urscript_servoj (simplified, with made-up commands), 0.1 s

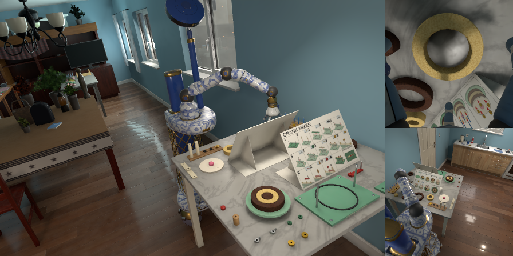R joints -54 60 -15 63 16 59 41, 476 436 72, 0 1 -100, 100 -6 0, 142, tips 0 -98 136, 85 49 136, -85 49 136. Torso joints 585. Base. Camera 1742 -645 876, -85 33 -41, 42 89 -16
servoj([-0.9423, 1.0520, -0.2677, 1.0962, 0.2798, 1.0227, 0.7217])
rq_move(0)
set_thumb([0.000, -0.098, 0.136])
set_index([0.085, 0.049, 0.136])
set_middle([-0.085, 0.049, 0.136])
set_torso([0.585])
set_base([0.000, 0.000, 0.0000])

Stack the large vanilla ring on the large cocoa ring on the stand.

servoj([-0.9459, 1.0557, -0.2673, 1.0928, 0.2801, 1.0215, 0.7256])
set_index([0.084, 0.049, 0.137])
set_middle([-0.085, 0.050, 0.136])
set_base([0.000, 0.000, -0.0002])
